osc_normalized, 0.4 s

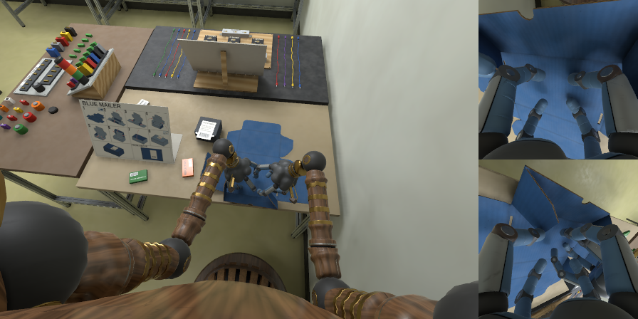R 525 -37 90, 1 54 -84, 37 78 50, 74, tips 0 -46 178, 47 0 179, 0 47 179, -48 0 179. L 546 46 26, -1 -36 -93, -71 66 -24, 63, tips 0 37 174, 45 0 178, 0 -45 178, -37 0 175. Base. Camera 97 11 1019, 49 8 -87, 16 -99 0

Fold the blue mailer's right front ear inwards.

[-0.123, 0.079, -0.036, 0.000, 0.000, 0.000, 0.24, 0.000, 0.000, 0.000, 0.000, 0.000, 0.000, 0.000, 0.000, 0.000, 0.000, 0.000, 0.000, 0.000, 0.000, 0.000, 0.000, 0.000, 0.000, 0.26, 0.000, 0.000, 0.000, 0.000, 0.000, 0.000, 0.000, 0.000, 0.000, 0.000, 0.000, 0.000, 0.000, 0.000, 0.000]
